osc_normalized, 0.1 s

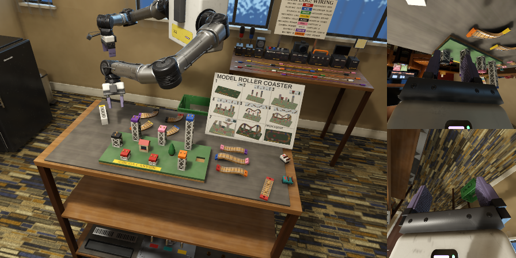R 386 -339 208, 0 0 -100, 0 -100 0, 94. L 534 150 132, 14 48 -87, -94 34 4, 44. Base. Camera 858 1213 782, -48 -65 -58, -83 56 6

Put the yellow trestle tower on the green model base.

[0.000, 0.000, 0.000, 0.000, 0.000, 0.000, -1.00, 0.036, -0.145, -0.057, 0.027, -0.020, 0.024, 0.06, 0.000, 0.000, 0.000]
